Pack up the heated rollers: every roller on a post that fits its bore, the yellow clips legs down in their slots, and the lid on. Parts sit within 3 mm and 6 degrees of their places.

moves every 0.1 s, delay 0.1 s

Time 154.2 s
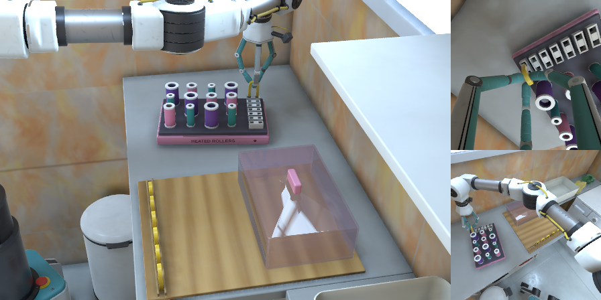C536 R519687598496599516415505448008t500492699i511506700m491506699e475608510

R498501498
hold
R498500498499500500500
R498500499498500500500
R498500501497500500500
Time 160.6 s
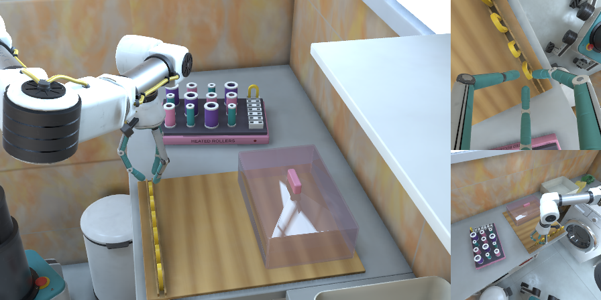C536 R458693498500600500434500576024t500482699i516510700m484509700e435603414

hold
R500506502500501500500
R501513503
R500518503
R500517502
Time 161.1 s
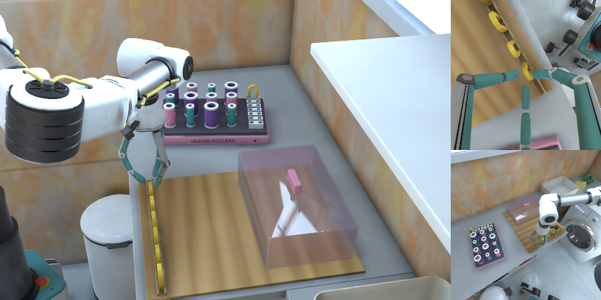C536 R458696498500600500435500576024t500482699i516510700m484509700e436603414

R499512501
hold
hold
hold
hold
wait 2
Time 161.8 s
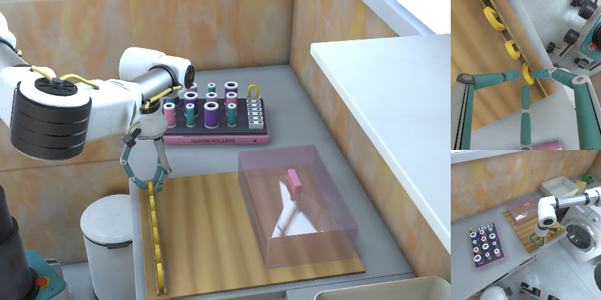C536 R458700498500600500435500576024t500482699i516510700m484509700e437603416

R499499501
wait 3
Rt500504501i495497500m505497500
hold
Rt500504501i495497500m505497500
Rt500506500i495497500m505497500
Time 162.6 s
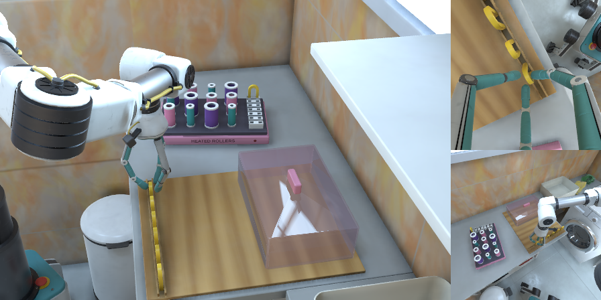C536 R458700499500600500435500576017t500485700i513508700m487507700e438603416

Rt500507500i495497500m505497500
Rt500507499i499499499m506497499
Rt500503499i497498499m502500499
Rt500505498i490494496m506498497
R499492500t500503498i489493496
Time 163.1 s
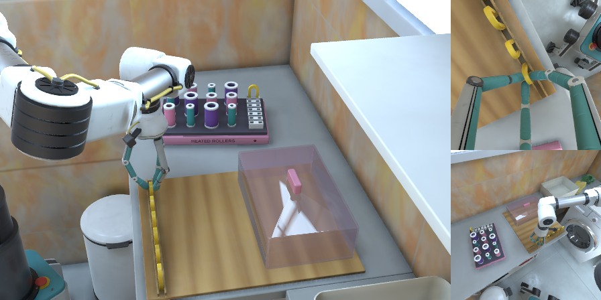C536 R458700499500600500435500576008t500491700i512507701m492503700e438603416

R499480500i491495497
R502466505500498500500t500503499m505500499
R507455513501494500500
R515455526501489500500i492494497m505501499
R524465538502483500500
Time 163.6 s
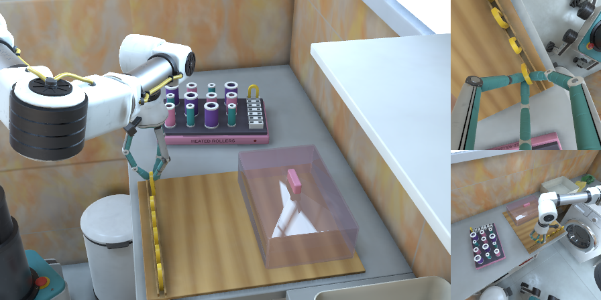C536 R459691500500600500434500575006t500492699i511507700m493502699e437603415

R530477548502479500500
R534485554503477500500
R534488556503477499500
R535490556503476499500
R534490556503476498500e535496545
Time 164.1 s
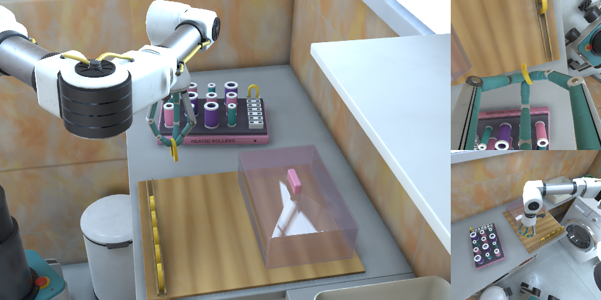C536 R472681518499600503416497554006t500492699i511506700m493503699e453602430

R535490556503476498500e532494547
R535489556504476498500
R535490555504476497500
R535490555504476497500
R534490555503477497500
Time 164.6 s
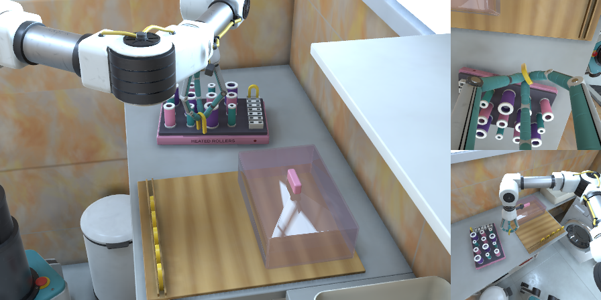C536 R487678542499600507402497522006t500492699i511506700m493503699e466600450

R534490555503477497500
R535490555503476497500
R535490555504476496500e513497552
R534490555504476496500e511498554
R534490555504476496500e508497555
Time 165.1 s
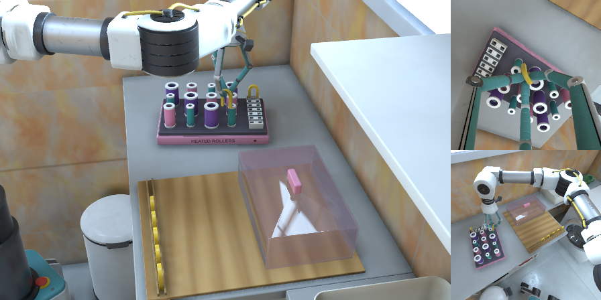C536 R502674565498599511401500488006t500492699i511506700m493503699e474600472

R534490555503476496500
R533494553503478496500
R530503549503480496500
R522515537503484496500
R513527522
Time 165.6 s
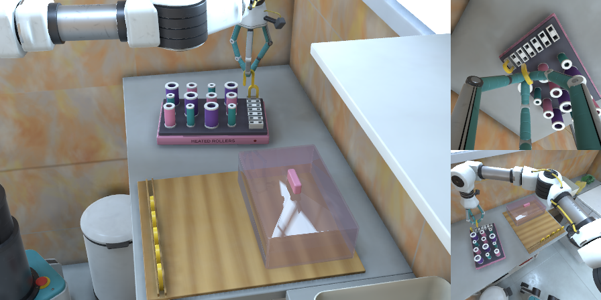C536 R516672587498599515410505457006t500492699i511506700m493503699e476599497

R506533510
R501533502
R499525500
R498515500
hold
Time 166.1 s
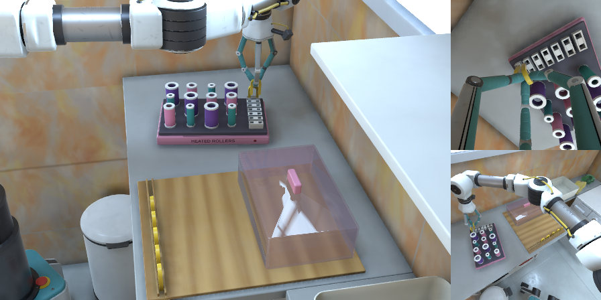C536 R520684593499599516414508449006t500492699i511506700m493503699e476605504

hold
hold
hold
R497499498502498501500
R496500496504497501500
R497502496505497501500
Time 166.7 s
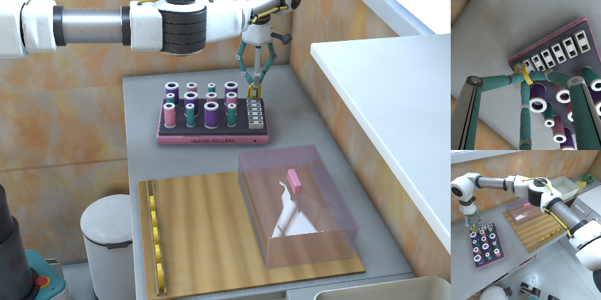C536 R520686593499599517414508449006t500492699i511506700m493503699e476606503

R498502496
R498502498
R498501499
R498501499
R498500498
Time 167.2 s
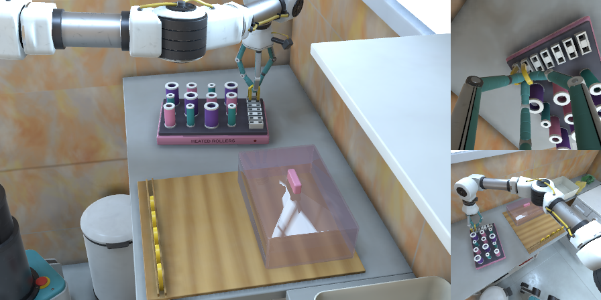C536 R519687592498598521416509447006t500492699i511506700m493503699e476608499

R498500498
R498500498
R498500499499500500500
R498500500497500500500
R498500502496500500500
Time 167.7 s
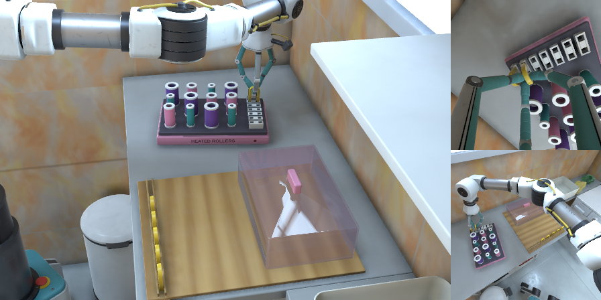C536 R519688591498598521416509447006t500492699i511506700m493503699e476608499

R499500504495500500500
R499501506493500500500
R498502507491500500500
R498503508489500499500
R498503508489500499500
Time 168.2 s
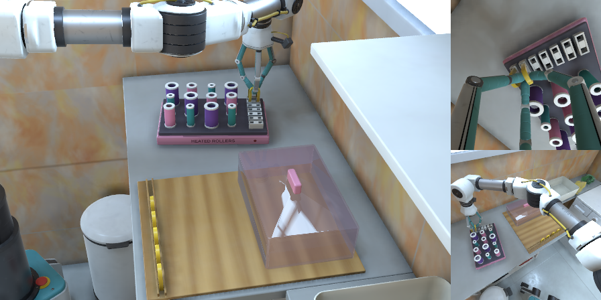C536 R519689592497599513416505447006t500492699i511506700m493503699e475607506

R498504508489500499500
R498505506491500499500
R498504504494500499500
hold
hold
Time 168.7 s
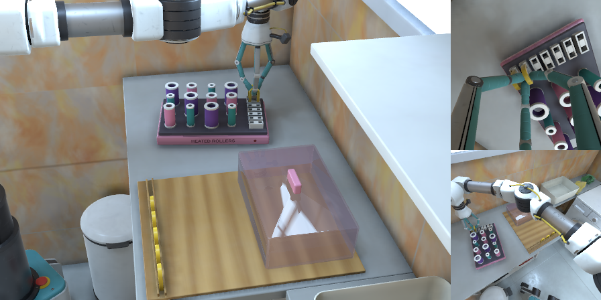C536 R519692594498600499416498446006t500492699i511506700m493503699e472607520

hold
hold
R498499500500500500500t500502499i493496497m503501499
Rt500501500i498499499m501500500
Rt500499500i501500500m499500500
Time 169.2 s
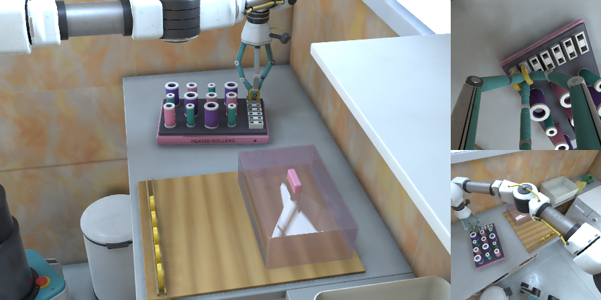C536 R519692595498600498416498446006t500492699i511506700m493503699e472607521

Rt500498500i501500500m499501500
Rt500498500i501501500m498501500
Rt500497500i502501500m498502500
Rt500494500i504502499m495504500
Rt500493500i504502499m493505500
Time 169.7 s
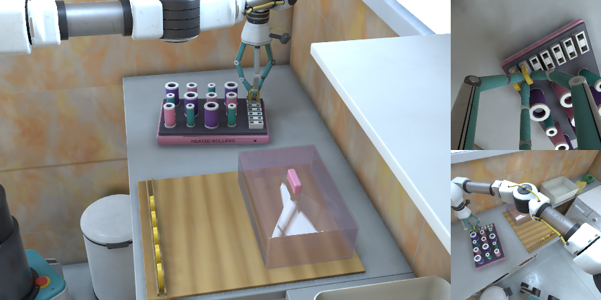C536 R519692595498600498416498446011t500489699i513508701m491504699e472607521

Rt500494500i502501499
hold
R498496499
R497485497500501500500
R495474492500503500500
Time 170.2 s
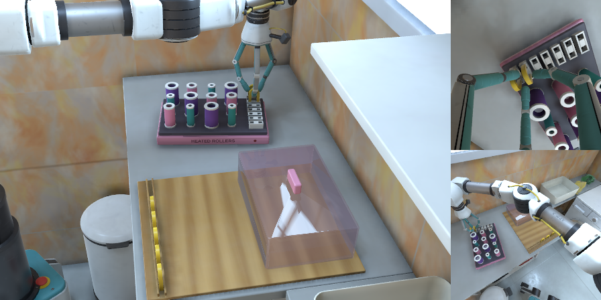C536 R519692595498600498416498446024t500482699i516509699m484509699e472607521

R486471477500509500500
R477475461500515500500
R470486446500519500500
R466495439500522500500
R464501437499523500500e501495426
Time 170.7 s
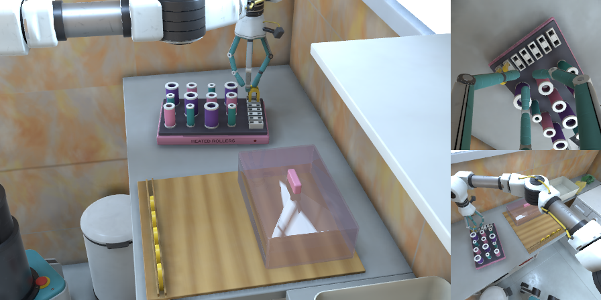C536 R514683584499600499409498459024t500482699i516509699m484509699e476602504

R463504437499524500500
R462504437499524500500
R462505436500524500500
R463505436500524500500
R463505436500524501500
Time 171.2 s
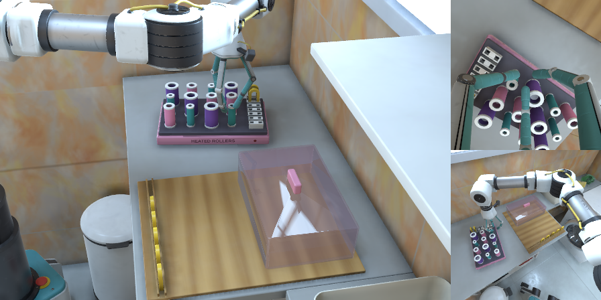C536 R500685558500600499400500491024t500482699i516509699m484509699e474600474

R464505437500524501500
R463505437500524501500
R464505437499524500500
R463505436499524500500
R463505436499524500500
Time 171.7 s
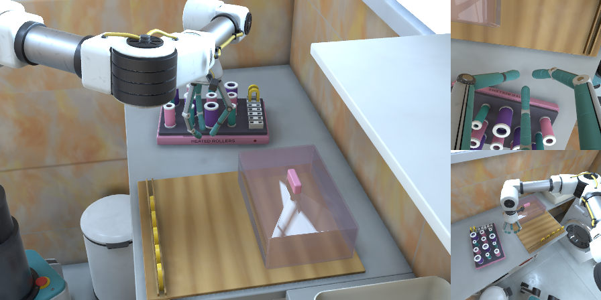C536 R485688532500600500403500525024t500482699i516509699m484509699e464602446

R464505437500524500500
R464505437500524500500e447503441
R464505437500524500500
R464505438500523500500e437504446
R465504441500522501500e434504451
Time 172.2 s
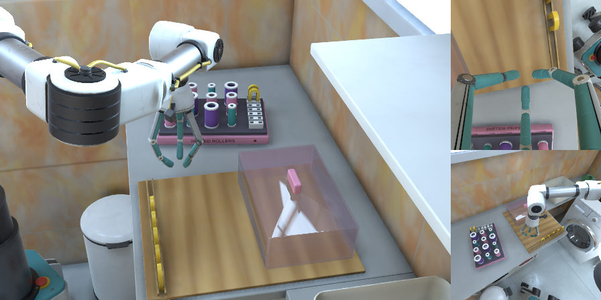C536 R471691505500600500417500556024t500482699i516509699m484509699e445603422

R470505451500519501500
R477506463500514501500
R486505478499508500500
R493503490499504500500
hold
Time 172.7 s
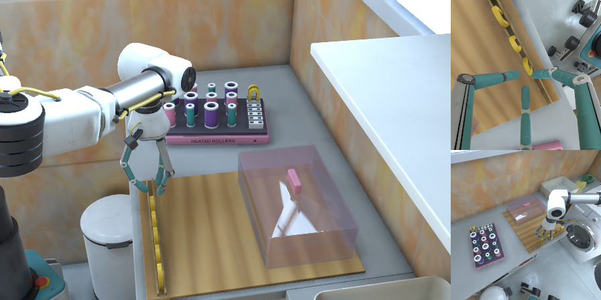C536 R461693486500600501433499575024t500482699i516509699m484509699e423604407

hold
hold
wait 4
R500499501
hold
hold
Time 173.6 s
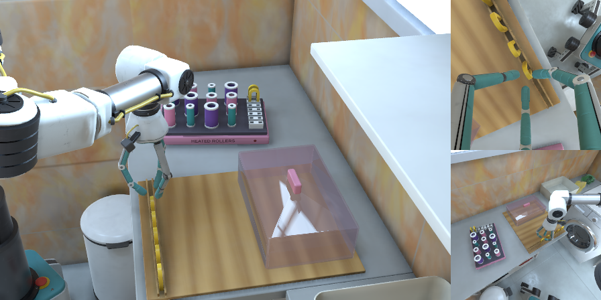C536 R460693485500600500435500576024t500482699i516509699m484509699e423603407

hold
hold
R499505501
R499512501
R499517501
R499516501
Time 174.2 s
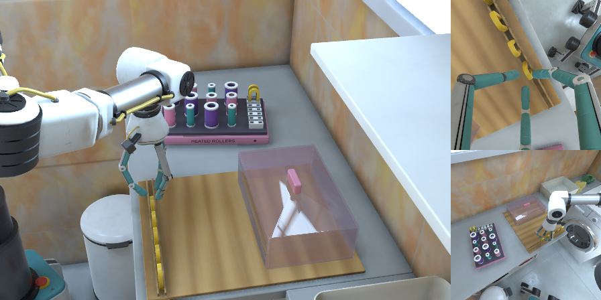C536 R460695486500600500434500576024t500482699i516509699m484509699e423603407

R499511501
hold
hold
hold
hold
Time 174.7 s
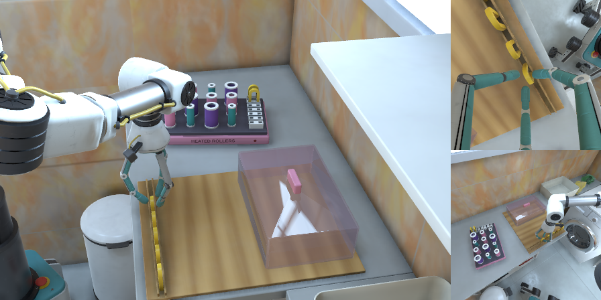C536 R461700486500600500435500576024t500482699i516509699m484509699e425603408

Rt500505500i496498500m504498500
hold
Ri496498500
Rt500505500i496497500m504498500
Ri496497500
Rt500505500i496497500m504498500
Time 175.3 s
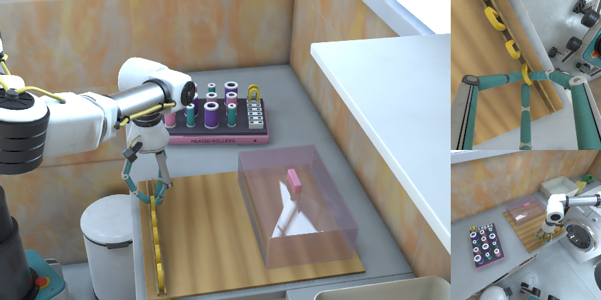C536 R460700486500600500435500576012t500488699i511507700m489506699e425603408

Rt500499500i500500499m504498500
Rt500499500i500500499m504498500
Rm505498500
Rt500501500m501500500
Rt500505498i494497498m505498498
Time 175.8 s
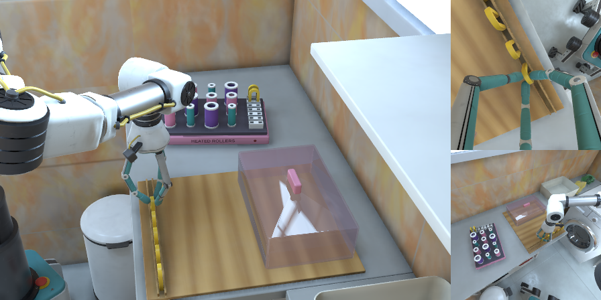C536 R460700486500600500435500576010t500489700i513507700m493503700e425603408

hold
R499492501i493497498m505498498
R499479502
R504466509500496500500t500502500e501503501
R512458522501491500500
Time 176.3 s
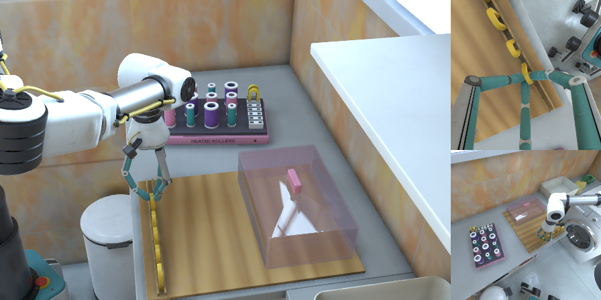C536 R461696486500600500434500575006t500492698i512507699m494502699e424603408

R521461537502485500500i494496498
R529470550502480500500
R533480558502477500500
R535486562503476499500
R535489563503475499500
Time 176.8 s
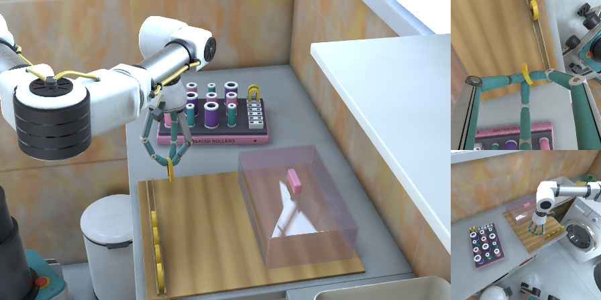C536 R471684503499600503418498558006t500492699i512506699m494502699e438603416

R535489563504475499500
R535489563504475498500
R535489563504475498500e539495550
R534489563504475497500e536492552
R535488563504475497500e532494555
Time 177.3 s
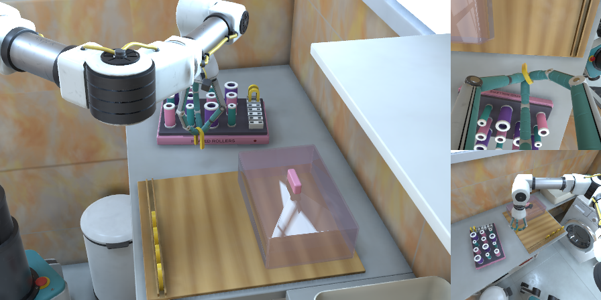C536 R486680529499600507403497525006t500492699i512506699m494502699e458602437

R535488563503475497500m505501499e529494555
R535488562503475497500
R535489562504475496500
R535489562504475496500i494497498m504498498
R535489562504475496500
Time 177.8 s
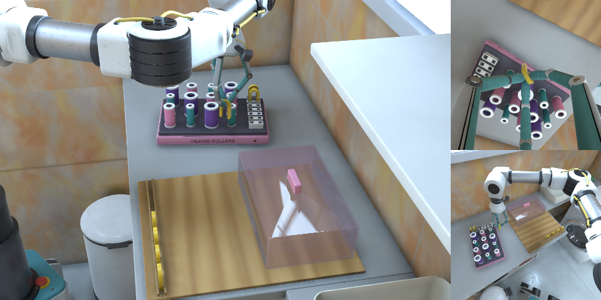C536 R501676555499599511401500489006t500492699i512506700m494503699e471599461

R535489563504475496500
R534491562504476496500
R533495560504476495500
R527506549503480496500
R517522533502487497500
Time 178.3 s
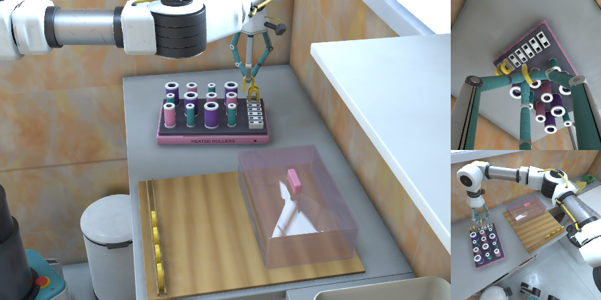C536 R516673581498599515410505456006t500492699i512506699m494502699e476600487

R509532517m504500499e499513520
R503534506501497498500
R500527501
hold
hold
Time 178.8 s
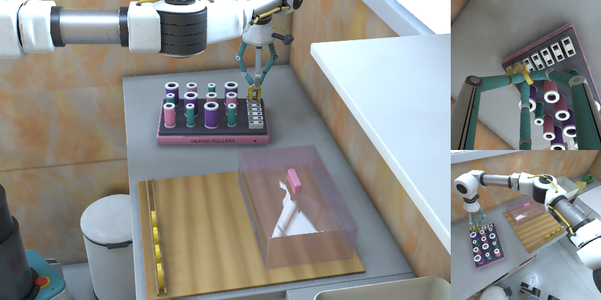C536 R520685587499599517415508448006t500492699i512506699m494502699e476604497

hold
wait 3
R498498499
hold
R498498499
hold
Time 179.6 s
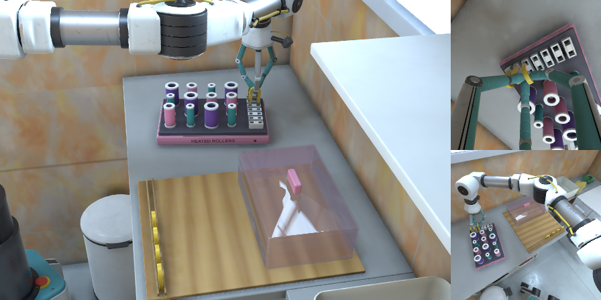C536 R519686587499599517415508448006t500492699i512506699m494502699e476605497

hold
R498500499503500501500
R498501498505500501500
R498503497505500501500
R498503498
R497503499
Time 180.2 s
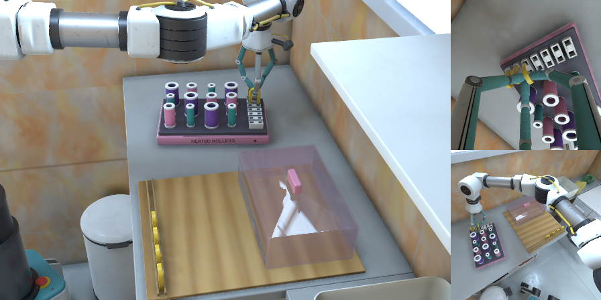C536 R519686586498598520415509449006t500492699i512506699m494502699e476606494

R498502499
hold
R499500498
R498500498
R498500498
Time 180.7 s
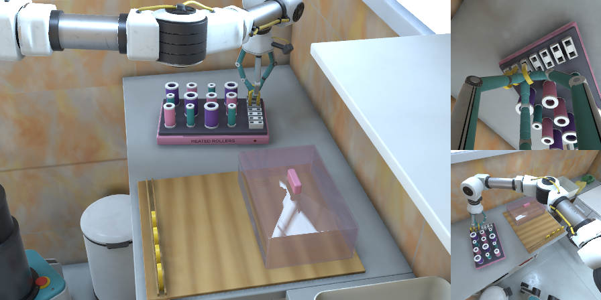C536 R519688586498598522415510449006t500492699i512506699m494502699e476607493

R498500499499500500500i494496498m504501499
R498500501498500500500
R498500503496500500500
R498500504495500500500i494497498m504499499
R498500506493500500500
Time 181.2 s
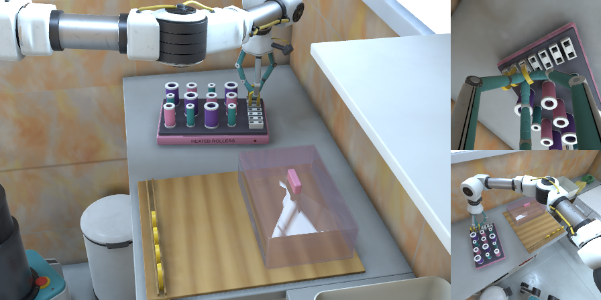C536 R519689586498598520415509449006t500492699i512506700m494502699e476607494

R498501507491500499500
R498503508489500499500
R498504508489500499500
R498505507490500499500
R498505506491500499500
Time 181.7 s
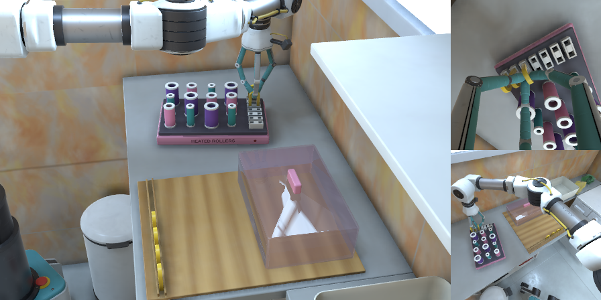C536 R519690588498600508415502448006t500492699i512506700m494502699e475606505

hold
R499501502
R499499500499500500500
hold
R498499500
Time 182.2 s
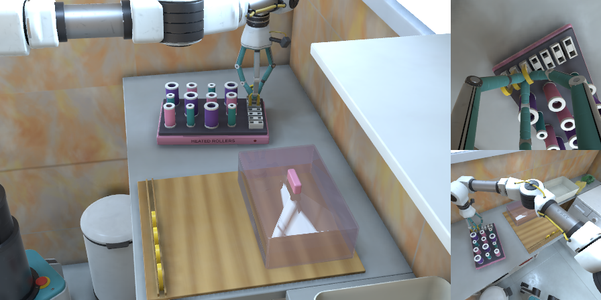C536 R519692589499600500415499448006t500492699i512506700m494502699e474606513

hold
Rt500501499i497498499m502500499
Rt500500501i500500501m501500500
Rt500499500i501501500m499501500
Rt500498500i501501500m498501500
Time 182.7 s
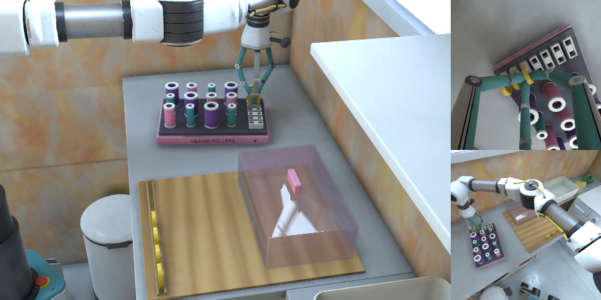C536 R519692589499600500415499448006t500492699i513507700m494502699e474606513

Rt500497499i502501499m497501500
Rt500497500i502501500m497502500
Rt500493501i505503500m492505501
Ri502502500m493505500
Rt500495501i500501500
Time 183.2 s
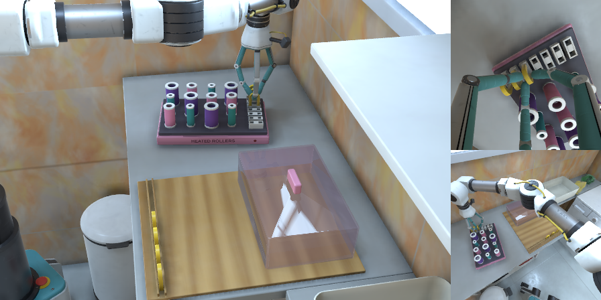C536 R519692589499600500415499448015t500487699i516509700m490505699e474606513

Rt500498500m498502500
R498492499i499499500
R497481497500501500500t500499500
R492472486500504500500
R484471470500510500500
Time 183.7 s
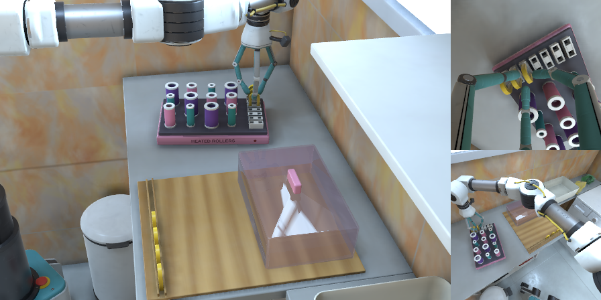C536 R519690589499600500415499448023t500482699i516509700m484509699e474605512

R477479455500515500500
R472489445500519500500
R469498440499521500500
R468502438499522500500
R467504438499522500500
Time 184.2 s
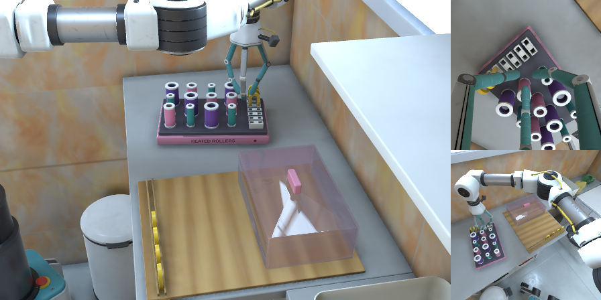C536 R511683572499600500406499466024t500482700i516509700m484509699e476600490

R467505438500522501500
R467505438500522501500
R468505438499522501500e481501438
R468504438499522500500e477500439
R468504438499522500500
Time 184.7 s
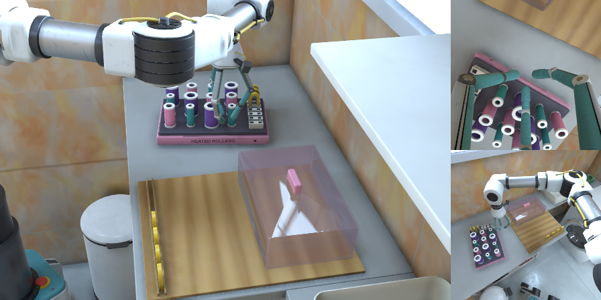C536 R498686546500600500400500497024t500482700i516509700m484509699e471601462

R467504438500522501500
R467505438500522501500
R468505438500522501500
R468505439499522500500
R468504439499521500500
